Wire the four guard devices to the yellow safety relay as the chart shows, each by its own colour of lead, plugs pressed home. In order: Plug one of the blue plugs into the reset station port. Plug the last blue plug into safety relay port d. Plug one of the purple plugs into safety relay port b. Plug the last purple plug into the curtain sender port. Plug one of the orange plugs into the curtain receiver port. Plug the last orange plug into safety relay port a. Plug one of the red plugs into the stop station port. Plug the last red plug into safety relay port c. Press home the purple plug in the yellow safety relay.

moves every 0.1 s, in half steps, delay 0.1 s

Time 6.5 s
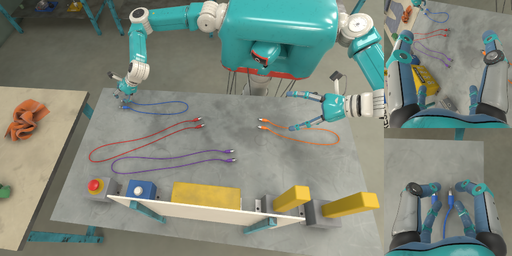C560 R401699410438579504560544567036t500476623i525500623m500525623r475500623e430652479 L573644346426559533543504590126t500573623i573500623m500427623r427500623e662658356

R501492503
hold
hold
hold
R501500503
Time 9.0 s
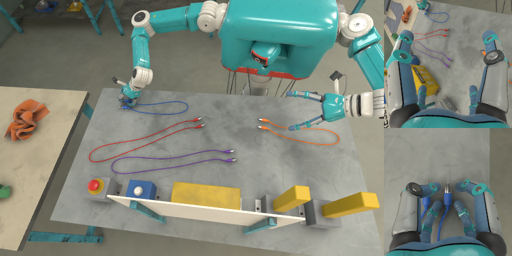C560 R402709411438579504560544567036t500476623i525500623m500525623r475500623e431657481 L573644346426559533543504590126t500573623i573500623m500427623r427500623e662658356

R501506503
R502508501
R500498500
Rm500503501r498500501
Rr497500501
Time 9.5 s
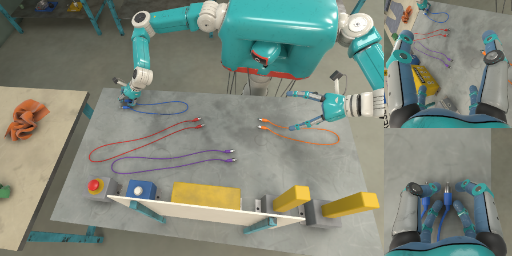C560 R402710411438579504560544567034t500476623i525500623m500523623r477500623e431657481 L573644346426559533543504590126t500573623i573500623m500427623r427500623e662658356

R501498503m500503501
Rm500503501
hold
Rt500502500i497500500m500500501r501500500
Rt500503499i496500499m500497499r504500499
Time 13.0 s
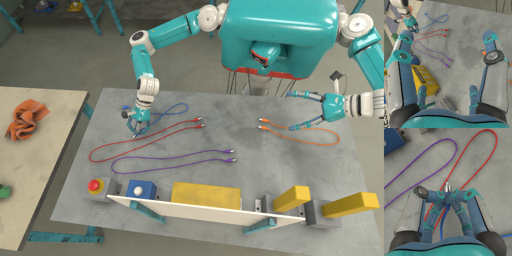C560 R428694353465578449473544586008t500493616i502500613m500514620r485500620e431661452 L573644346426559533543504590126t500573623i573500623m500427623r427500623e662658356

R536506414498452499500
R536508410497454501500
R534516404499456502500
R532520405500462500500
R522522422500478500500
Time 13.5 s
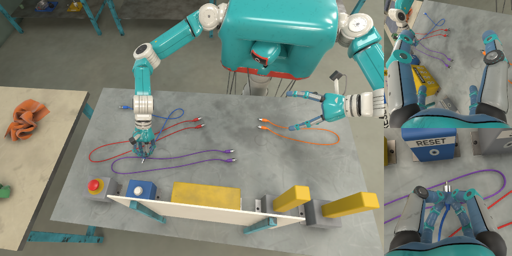C560 R438698328489578439440544567008t500493616i502500613m500514620r485500620e437664435 L573644346426559533543504590126t500573623i573500623m500427623r427500623e662658356

R512520447497492501500
R505510475497498501500
R501502494
R499496502500500500500 L501498503
hold
hold
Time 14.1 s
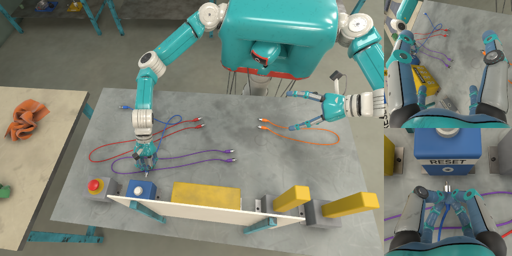C560 R441702318494578437436545562008t500493616i502500613m500514620r485500620e444666423 L573644346426559533543504590126t500573623i573500623m500427623r427500623e662658356

hold
hold
hold
hold
hold
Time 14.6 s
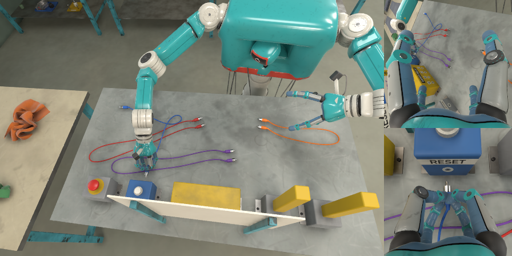C560 R441702318494578437436545562008t500493616i502500613m500514620r485500620e444666424 L573644346426559533543504590126t500573623i573500623m500427623r427500623e662658356

hold
hold
hold
hold
hold
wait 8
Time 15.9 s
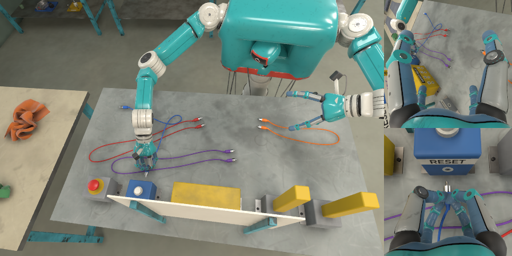C560 R441702318494578437436545562008t500493616i502500613m500514620r485500620e444666424 L573644346426559533543504590126t500573623i573500623m500427623r427500623e662658356

hold
hold
hold
hold
hold
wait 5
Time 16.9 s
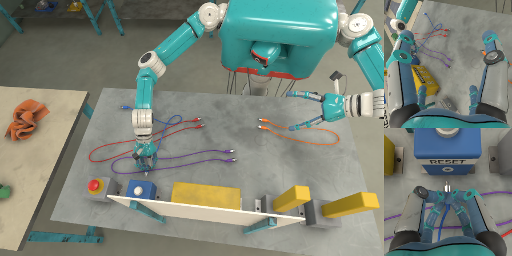C560 R441702318494578437436545562008t500493616i502500613m500514620r485500620e444666424 L573644346426559533543504590126t500573623i573500623m500427623r427500623e662658356

hold
hold
hold
hold
hold
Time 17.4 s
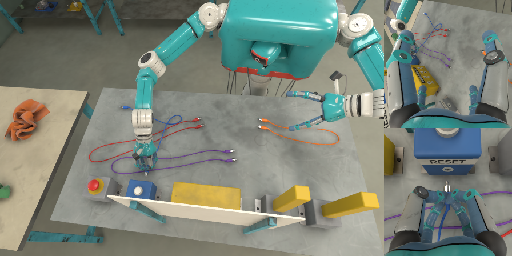C560 R441702318494578437436545562008t500493616i502500613m500514620r485500620e444666424 L573644346426559533543504590126t500573623i573500623m500427623r427500623e662658356

hold
hold
hold
hold
hold
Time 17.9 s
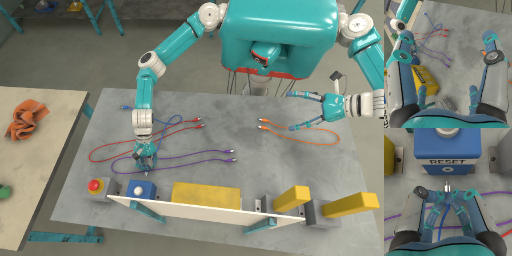C560 R441702318494578437436545562008t500493616i502500613m500514620r485500620e444666424 L573644346426559533543504590126t500573623i573500623m500427623r427500623e662658356

hold
hold
hold
hold
hold
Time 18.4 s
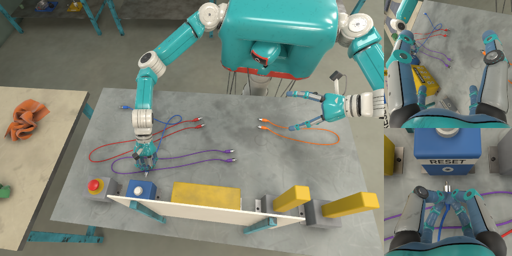C560 R441702318494578437436545562008t500493616i502500613m500514620r485500620e444666424 L573644346426559533543504590126t500573623i573500623m500427623r427500623e662658356

hold
hold
hold
R501498498
R500498496500502500500
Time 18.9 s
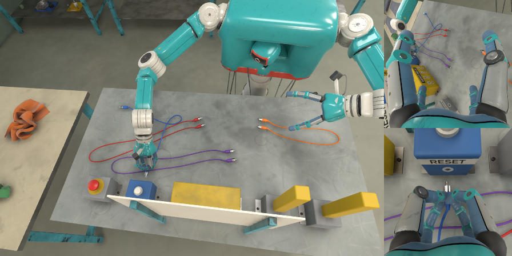C560 R441702318494578437436545562008t500493616i502500613m500514620r485500620e444666423 L573644346426559533543504590126t500573623i573500623m500427623r427500623e662658356

R500498493
R500498493500504500500
R500498493
R500498493500502500500
R498498492500502500500
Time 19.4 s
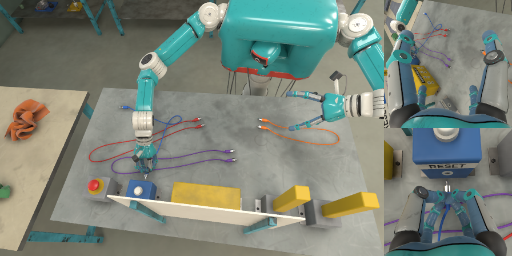C560 R441702316492578438437545564008t500493616i502500613m500514620r485500620e445666421 L573644346426559533543504590126t500573623i573500623m500427623r427500623e662658356

R501498491500504500500
R501496491
R500496493
R500496493
R498496492
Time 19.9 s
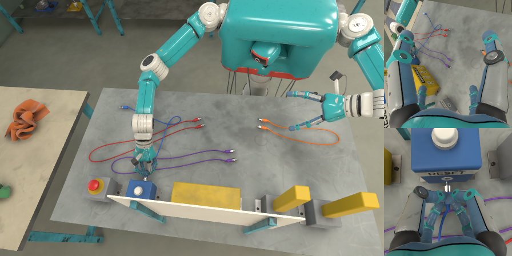C560 R440703313491578438439545565008t500493616i502500613m500514620r485500620e447665419 L573644346426559533543504590126t500573623i573500623m500427623r427500623e662658356

R499496490
R501496491m500469475
R502496489
R501496487
R500494484i485500488
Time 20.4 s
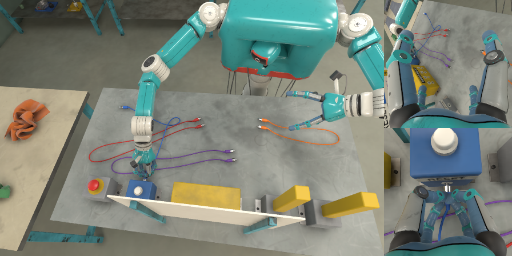C560 R440703311491578438439544565008t500493616i502500613m500514620r485500620e449665416 L573644346426559533543504590126t500573623i573500623m500427623r427500623e662658356

R501492482
R501492482
R501494482
R500494479
R501500498500500500500
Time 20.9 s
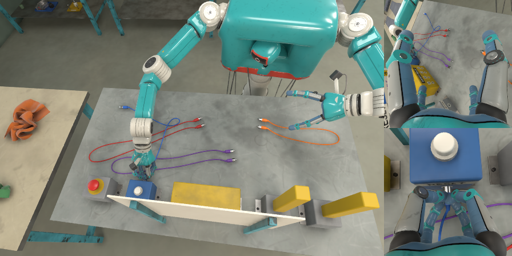C560 R439703309491579439439544566008t500493616i501500613m500514620r485500620e450664413 L574644347426559532543504590126t500573623i573500623m500427623r427500623e662658356

hold
hold
hold
hold
L500498500
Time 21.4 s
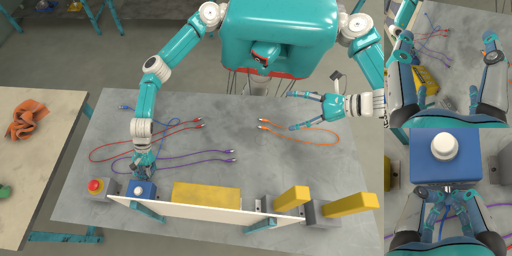C560 R440703309491579439439544566008t500493616i501500613m500514620r485500620e450664414 L574644346426559533543504590126t500573623i573500623m500427623r427500623e662658356

hold
hold
hold
hold
hold
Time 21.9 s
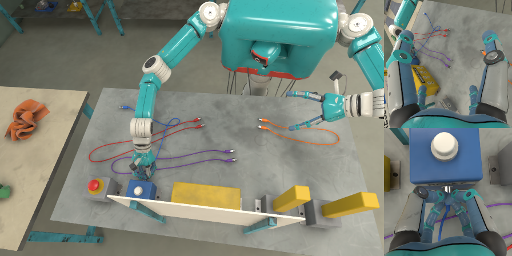C560 R440703309491579439439544566008t500493616i501500613m500514620r485500620e450664414 L574644346426559533543504590126t500573623i573500623m500427623r427500623e662658356

hold
hold
hold
hold
hold
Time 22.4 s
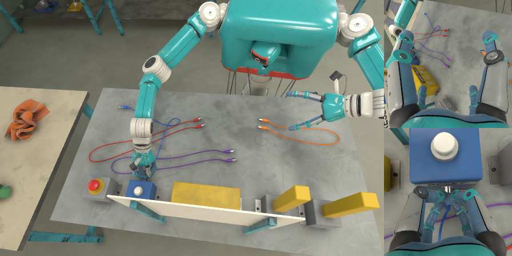C560 R440703309491579439439544566008t500493616i501500613m500514620r485500620e450664414 L574644346426559533543504590126t500573623i573500623m500427623r427500623e662658356

hold
hold
hold
hold
hold
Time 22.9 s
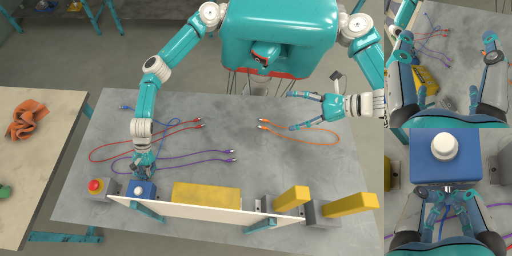C560 R440703309491579439439544566008t500493616i501500613m500514620r485500620e450664414 L574644346426559533543504590126t500573623i573500623m500427623r427500623e662658356

hold
hold
hold
hold
R501500503
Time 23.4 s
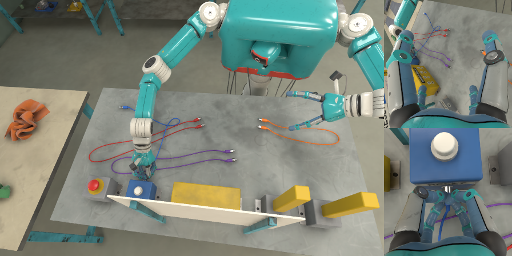C560 R440703309491579439439544566008t500493616i501500613m500514620r485500620e450664414 L574644346426559533543504590126t500573623i573500623m500427623r427500623e662658356

R500500507
R500500507
hold
Rr532500474
hold
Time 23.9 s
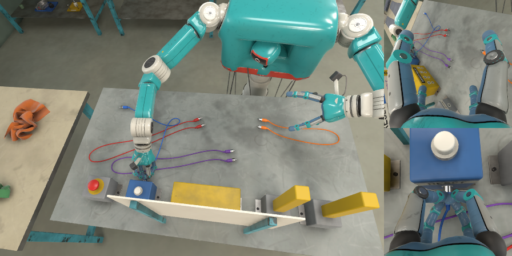C560 R440703310491579439439544566008t500493616i501500613m500514620r485500620e449664415 L573644346426559533543503590126t500573623i573500623m500427623r427500623e662658356

hold
hold
hold
hold
hold
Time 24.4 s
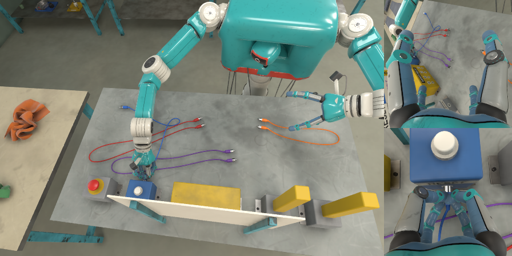C560 R440703310491579439439544566008t500493616i501500613m500514620r485500620e449664415 L573644346426559533543504590126t500573623i573500623m500427623r427500623e662658356

hold
hold
hold
hold
hold
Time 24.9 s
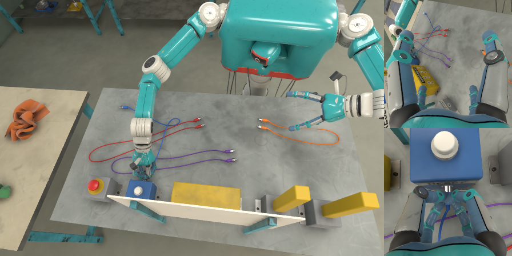C560 R440703310491579439439544566008t500493616i501500613m500514620r485500620e449664415 L573644346426559533543503590126t500573623i573500623m500427623r427500623e662658356

hold
hold
hold
hold
hold
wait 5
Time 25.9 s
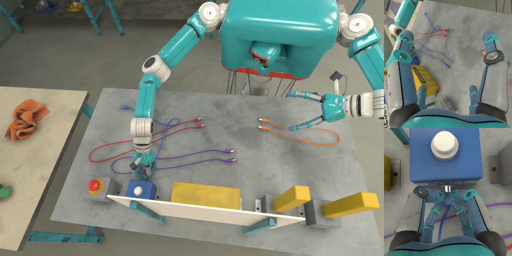C560 R440703310491579439439544566008t500493616i501500613m500514620r485500620e449664415 L573644346426559533543503590126t500573623i573500623m500427623r427500623e662658356

hold
hold
hold
hold
hold
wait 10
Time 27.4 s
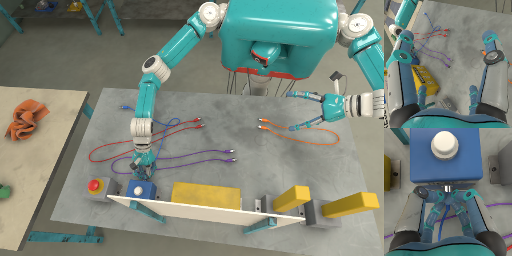C560 R440703310491579439439544566008t500493616i501500613m500514620r485500620e449664415 L573644346426559533543503590126t500573623i573500623m500427623r427500623e662658356

hold
hold
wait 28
R500498507
R499496509t500508495i491500493m500474481r527500481
R501488514t500497502i505500503m500489494r512500494
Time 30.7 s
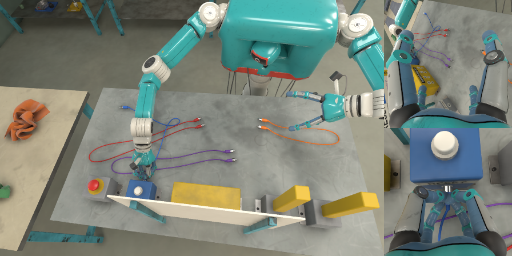C560 R440703310491579439439544566008t500493616i501500613m500514620r485500620e449664415 L573644346426559533543503590126t500573623i573500623m500427623r427500623e662658356

R501478519t500486507i520500510m500506502r494500502
R501462526t500484507i523500510m500511503r490500503
R501448535t500487504m500512502r489500502
R493458544m500508501r492500501
R483478557500502500500m500503500r497500500
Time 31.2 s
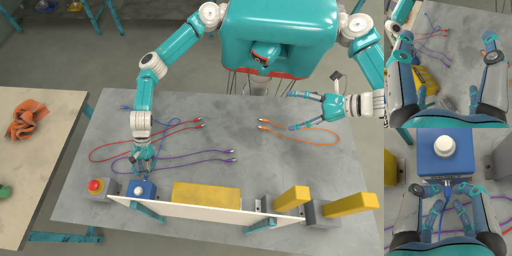C560 R440696314491579439439544566031t500478623i521500623m500522623r478500623e445662419 L574644346426559533543504590126t500573623i573500623m500427623r427500623e662658356

R469484581500514500500
R460482602500528500500m500499500r501500500
R458484605500538500500
R459490599500546500500
R461494591500550500500e480494562
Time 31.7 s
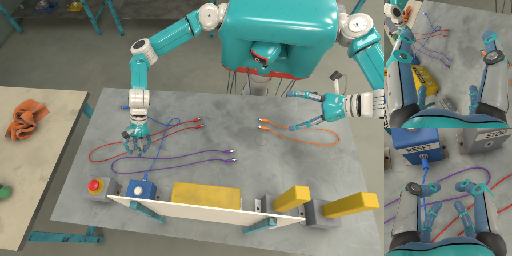C560 R430691339477579442455544578036t500475623i525500624m500525623r475500623e433659443 L573644346426559533543504590126t500573623i573500623m500427623r427500623e662658356

R463494587500552500500
R463496585501554498500
R465496581501554498500
R466500579502554501500
R464502578502554501500
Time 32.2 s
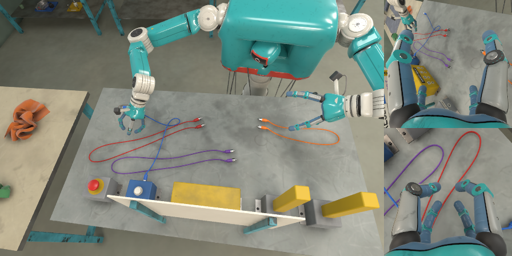C560 R420691362453579460497544590036t500475623i525500624m500525623r475500623e430657455 L573644346426559533543503590126t500573623i573500623m500427623r427500623e662658356

R464502578500554500500
R465504577500554500500
R464508578500554500500
R463514580500554500500
R460524585500550500500
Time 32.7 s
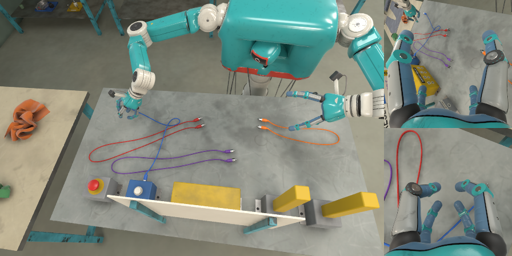C560 R410693381440579484536544582036t500475623i525500624m500525623r475500623e429655461 L573644346426559533543504590126t500573623i573500623m500427623r427500623e662658356

R459532587503544499500
R466534571503528499500
R477532547500512500500
R491518523
R498504508
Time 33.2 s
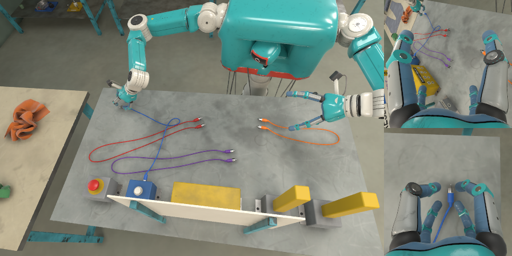C560 R401703402439579505561543567036t500475623i525500624m500525623r475500623e429653471 L573644346426559533543504590126t500573623i573500623m500427623r427500623e662658356

hold
hold
R502512501
R503526502500498500500
R502526501
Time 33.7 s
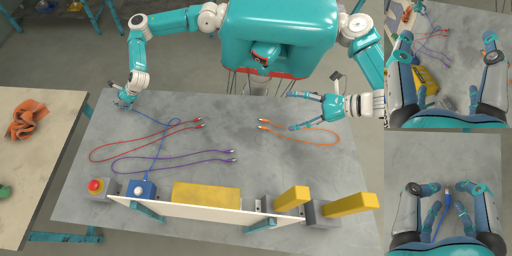C560 R401705402439579504560543567036t500475623i525500624m500525623r475500623e429654471 L574644346426559533543504590126t500573623i573500623m500427623r427500623e662658356

R502520501
R502514501
R502510501t500504500i495500499m500497500r504500500
R500506500m500496500
R499504502t500504500r504500500
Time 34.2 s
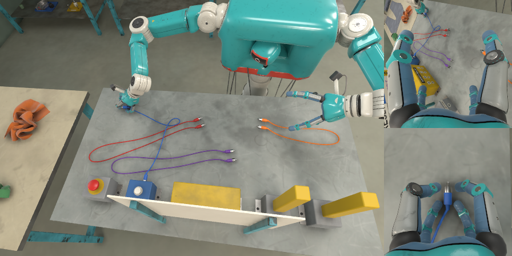C560 R401710402439579504560543567031t500478623i522500623m500522622r478500623e429658471 L574644346426559533543504590126t500573623i573500623m500427623r427500623e662658356

R499502502t500503499i494500498m500496499r505500499
Rt500510496i485500494m500487495r514500494
Rt500516492i477500488m500478489r522500488
Rt500521487i471500480m500470480r530500479
Rt500519487i475500479m500467474r532500474
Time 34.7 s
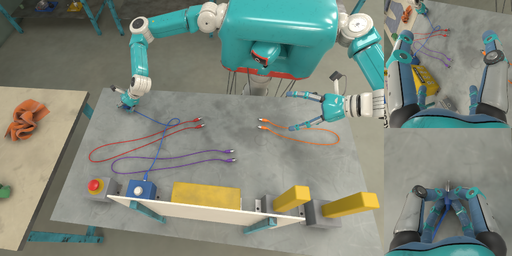C560 R401711402439579504560543567011t500491618i506500616m500516621r485500621e429658471 L573644346426559533543504590126t500573623i573500623m500427623r427500623e662658356

R500498500t500513490i479500482m500468474r533500473
Rt500512491i480500483
Ri480500484
hold
hold
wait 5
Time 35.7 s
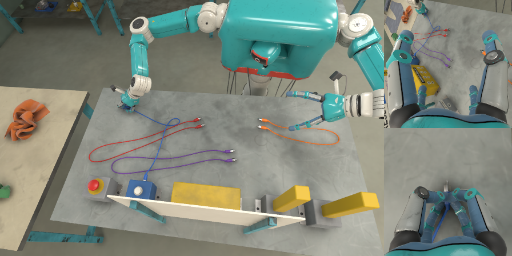C560 R401711402439579504560543567006t500494616i504500615m500514620r485500621e429658471 L574644346426559533543504590126t500573623i573500623m500427623r427500623e662658356

hold
hold
hold
hold
hold
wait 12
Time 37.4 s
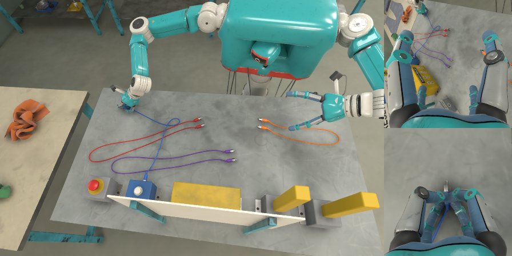C560 R401711402439579504560543567006t500494616i504500615m500514620r485500621e429658471 L574644346426559533543504590126t500573623i573500623m500427623r427500623e662658356

hold
hold
hold
hold
hold
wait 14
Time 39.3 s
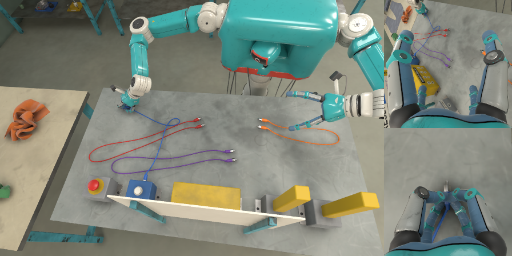C560 R401711402439579504560543567006t500494616i504500615m500514620r485500621e429658471 L574644346426559533543504590126t500573623i573500623m500427623r427500623e662658356

hold
hold
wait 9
R508474493
R522448482500498500500
R547436458500488500500
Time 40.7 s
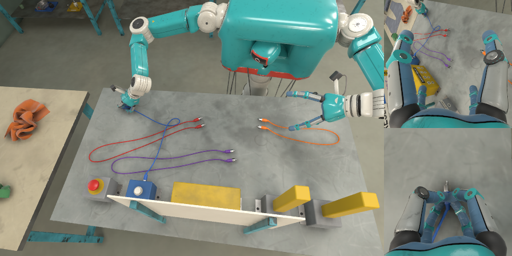C560 R402710401439579504560543567006t500494616i504500615m500513620r485500621e429658471 L573644346426559533543504590126t500573623i573500623m500427623r427500623e662658356

R571438437500478500500e497490452
R582452425499468502500e501496443
R584466422499458502500
R584478422500454500500
R582482422500452500500
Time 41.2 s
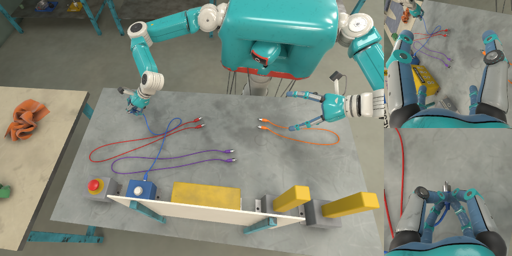C560 R420696384439578489542544579006t500494616i504500615m500513620r485500621e429656459 L574644346426559533543504590126t500573623i573500623m500427623r427500623e662658356

R579488423500450500500
R579490423500450500500m500470475
R578492425500450500500
R576496424500450500500
R577500422500450500500
